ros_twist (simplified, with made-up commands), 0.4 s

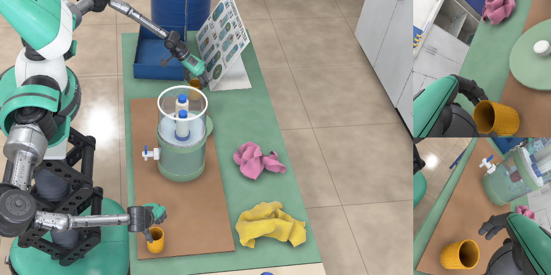R 341 -356 126, 20 -5 -98, 19 98 -1, 67, tips 15 6 124, 24 88 125, 6 88 125, -10 41 65, -22 39 59. L 541 370 102, 11 16 -98, -82 57 1, 48, tips 15 -14 124, 24 -76 126, 6 -77 125, -10 -40 60, -21 -39 55. Base. Camera 347 -1291 1536, 11 68 -72, 99 -10 5

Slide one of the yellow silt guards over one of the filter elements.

right_twist: {linear: {x: 0.000, y: 0.000, z: 0.000}, angular: {x: 0.00, y: 0.00, z: 0.00}}
right_gripper: {position: 0.068}
right_thumb: {thumb_x: 0.000, thumb_y: 0.000, thumb_z: 0.000}
right_index: {index_x: 0.000, index_y: 0.000, index_z: 0.000}
right_middle: {middle_x: 0.000, middle_y: 0.000, middle_z: 0.000}
right_ring: {ring_x: 0.000, ring_y: 0.000, ring_z: 0.000}
right_little: {little_x: 0.000, little_y: 0.000, little_z: 0.000}
left_twist: {linear: {x: -0.030, y: -0.116, z: 0.189}, angular: {x: 0.00, y: 0.00, z: 0.17}}
left_gripper: {position: 0.034}
left_thumb: {thumb_x: -0.002, thumb_y: 0.019, thumb_z: 0.003}
left_index: {index_x: -0.001, index_y: -0.011, index_z: 0.003}
left_middle: {middle_x: 0.001, middle_y: -0.009, middle_z: 0.003}
left_ring: {ring_x: 0.000, ring_y: -0.005, ring_z: -0.001}
left_little: {little_x: -0.001, little_y: -0.003, little_z: -0.002}
cmd_vel: {linear: {x: 0.000, y: 0.000}, angular: {z: 0.000}}
